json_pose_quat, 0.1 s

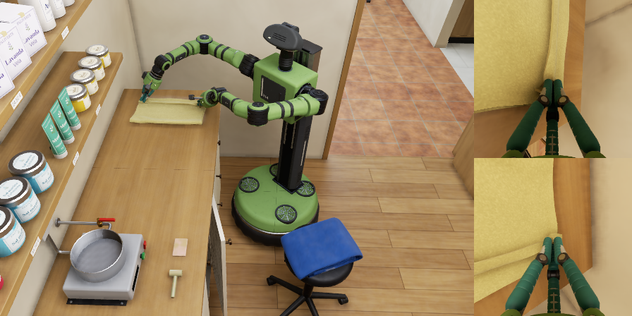R 521 -550 932, 53 -19 -82, 78 -27 57, 6. L 320 -325 931, -5 -76 -65, -4 -65 76, 5. Camera 1310 991 2153, -49 -51 -71, -73 69 1
{"right": {"position": [0.521, -0.550, 0.932], "rotation": [0.243, 0.778, 0.553, 0.170], "gripper": 0.006}, "left": {"position": [0.320, -0.325, 0.931], "rotation": [0.419, 0.907, -0.028, -0.015], "gripper": 0.005}}

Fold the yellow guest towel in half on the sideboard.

{"right": {"position": [0.520, -0.552, 0.930], "rotation": [0.244, 0.779, 0.553, 0.168], "gripper": 0.000}, "left": {"position": [0.319, -0.326, 0.929], "rotation": [0.421, 0.906, -0.030, -0.017], "gripper": 0.001}}
